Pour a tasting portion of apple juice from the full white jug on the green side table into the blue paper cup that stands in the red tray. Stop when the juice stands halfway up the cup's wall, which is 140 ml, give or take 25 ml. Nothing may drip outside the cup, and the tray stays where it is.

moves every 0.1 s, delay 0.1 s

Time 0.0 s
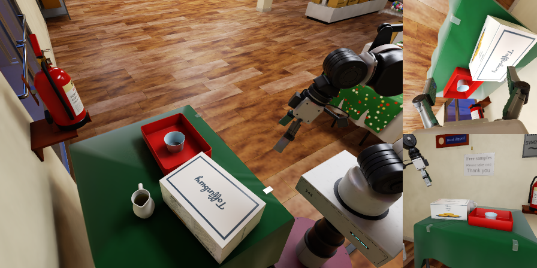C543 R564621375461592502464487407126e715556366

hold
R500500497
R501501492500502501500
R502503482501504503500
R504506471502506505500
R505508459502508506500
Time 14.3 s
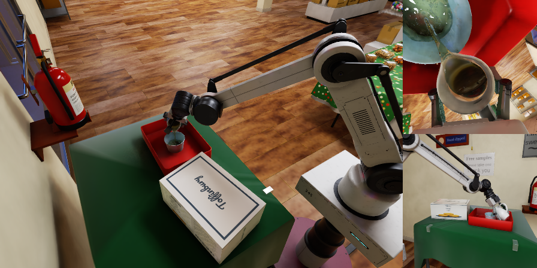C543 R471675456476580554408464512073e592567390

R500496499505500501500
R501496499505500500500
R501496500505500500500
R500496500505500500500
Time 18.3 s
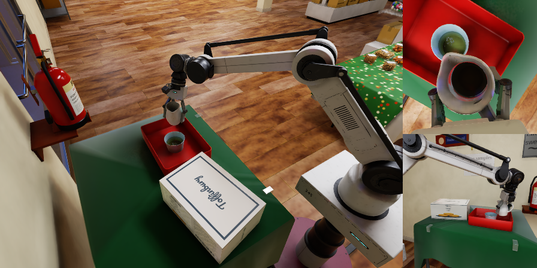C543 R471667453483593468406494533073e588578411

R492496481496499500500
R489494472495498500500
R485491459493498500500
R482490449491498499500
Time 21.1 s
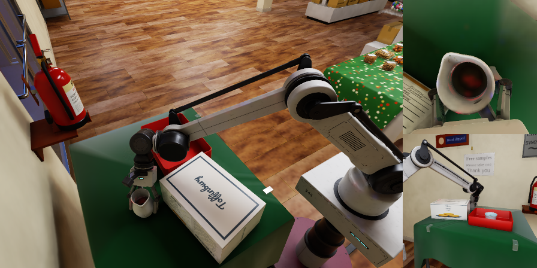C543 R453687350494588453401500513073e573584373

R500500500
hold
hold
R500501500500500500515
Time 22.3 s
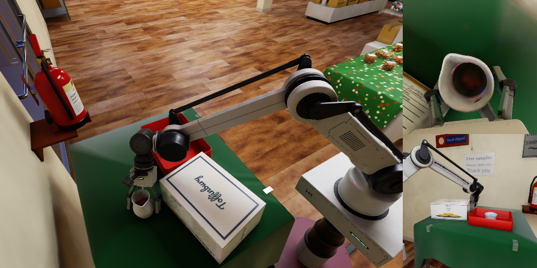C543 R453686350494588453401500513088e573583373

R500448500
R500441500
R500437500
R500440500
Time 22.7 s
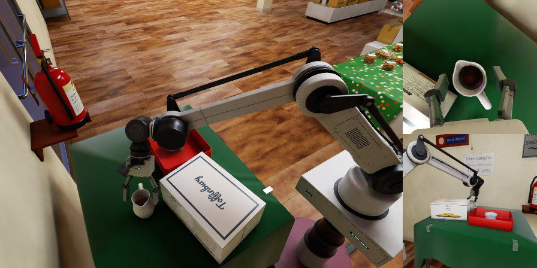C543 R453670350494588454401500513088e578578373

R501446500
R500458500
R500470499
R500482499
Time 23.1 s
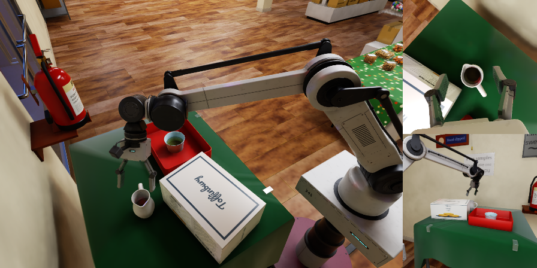C543 R453651350494588454401500513088e582573373

hold
R500497500
hold
hold
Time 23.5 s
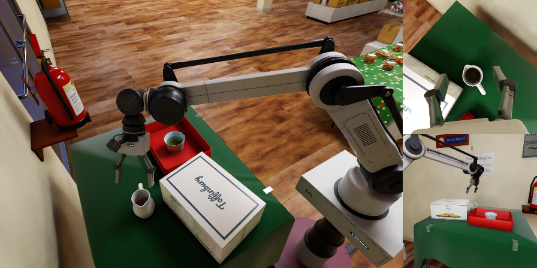C543 R453647350494588453401500513088e583572373

hold
hold
hold
hold
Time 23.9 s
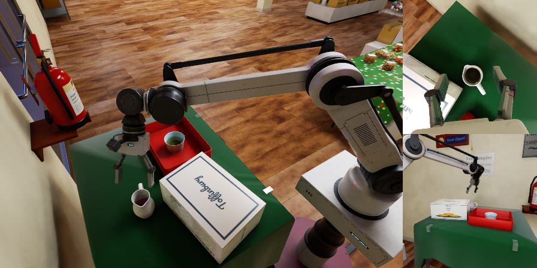C543 R453647350494588453401500513088e583572373

hold
hold
hold
hold
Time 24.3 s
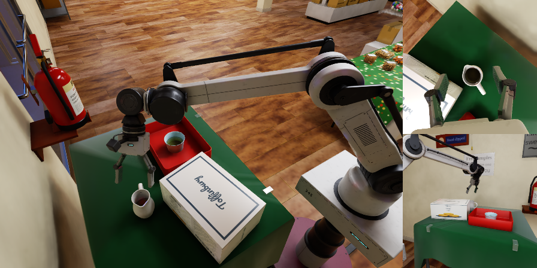C543 R453647350494588453401500513088e583572373

hold
hold
hold
hold
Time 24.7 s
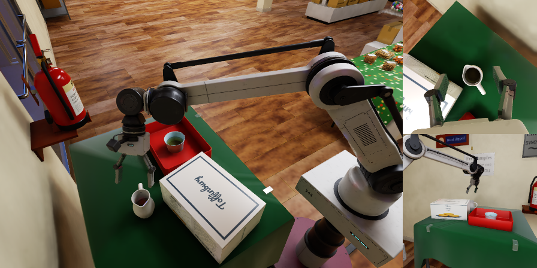C543 R453647350494588453401500513088e583572373

done
